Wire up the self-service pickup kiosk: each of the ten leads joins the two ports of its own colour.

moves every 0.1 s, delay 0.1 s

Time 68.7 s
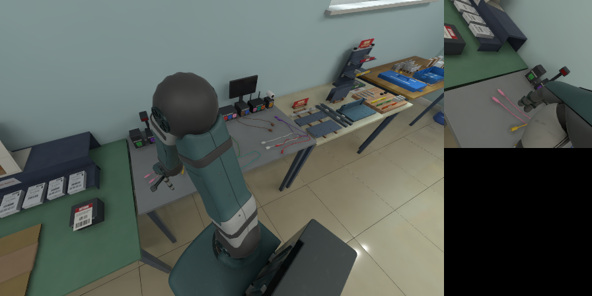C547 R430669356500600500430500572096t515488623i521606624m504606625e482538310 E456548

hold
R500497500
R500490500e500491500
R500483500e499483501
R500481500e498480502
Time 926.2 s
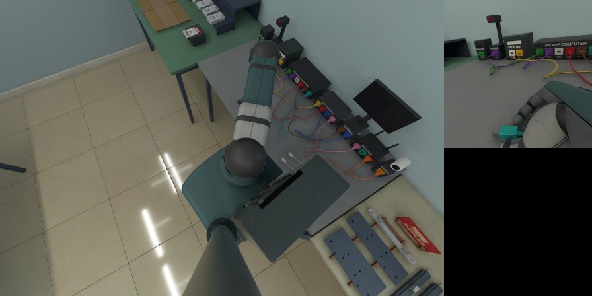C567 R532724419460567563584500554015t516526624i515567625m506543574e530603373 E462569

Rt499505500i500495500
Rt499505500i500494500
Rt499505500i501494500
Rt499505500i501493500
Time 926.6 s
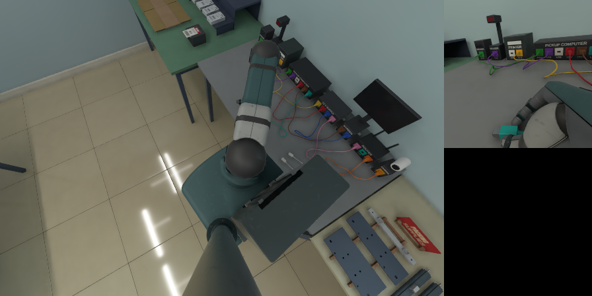C567 R532724420460567563584499554006t516532625i515562626m506543574e530603373 E462569

Rt499501499i500496499
Rt499506498i501493498m500500499
Rt499511497i501489496m500500497
R500501499t500515495i502487495
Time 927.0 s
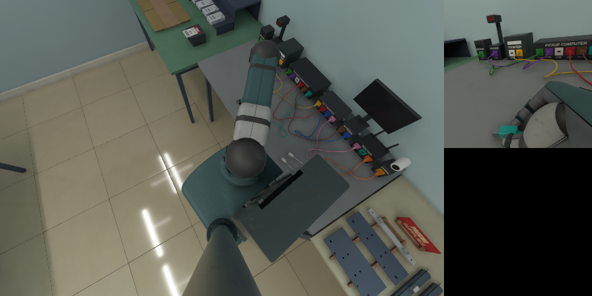C567 R532724419460567563584500554004t517533625i516559626m506543574e530603373 E462569

Rm500500497
Rt500515495i502487495m500500497
Rt500514496m500500497
Rm500500497
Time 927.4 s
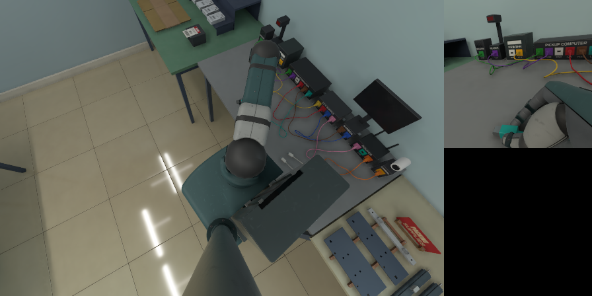C567 R532724419460567563584500554003t517534624i516559625m506544570e530603373 E462569

hold
R500500500t500517495i503484495m500500497
R500495500t500520493i503481493m500500497
R500488500m500500497
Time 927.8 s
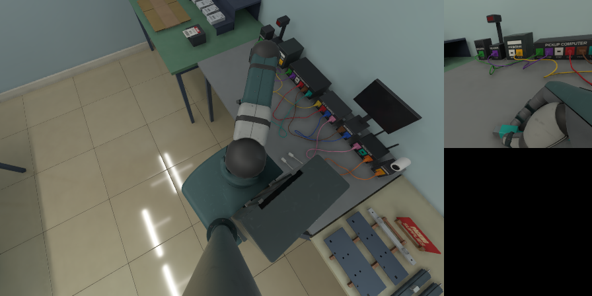C567 R532724419460567563584500554002t517534625i516559626m506544566e530603373 E462569

R501480499t500514495i502486495m500500497
R502477498499500500500t500509497i501491497m500501498
R504477498498501500500
R505480497497501501500m500501499
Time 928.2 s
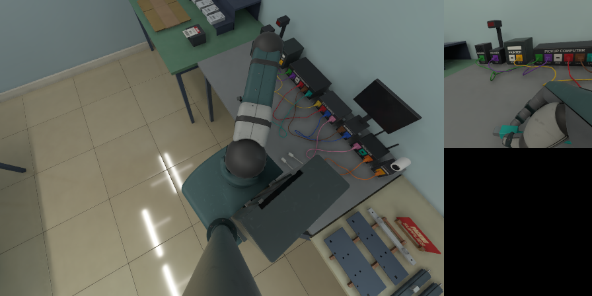C567 R532716419461567562584500553003t516534625i516559626m507545563e530596372 E462569

R504488497i502490497
R502494498
R504493498498501500500
R508487495496502501500
